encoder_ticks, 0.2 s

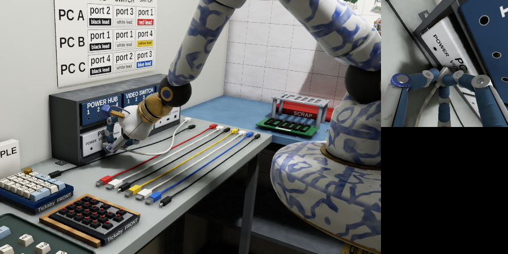R joints -43 44 -21 115 25 -22 67, 618 178 44, 75 1 -67, 33 -87 36, 11, tips 0 -18 146, 5 2 138, -15 8 146. Torso joints 511. Base. Camera -35 862 383, 50 -82 -29, -84 -54 6
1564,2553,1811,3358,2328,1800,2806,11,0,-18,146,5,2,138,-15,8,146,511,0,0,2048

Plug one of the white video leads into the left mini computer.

1572,2559,1812,3348,2325,1799,2808,0,0,2,135,-1,0,135,6,-11,130,511,0,0,2048
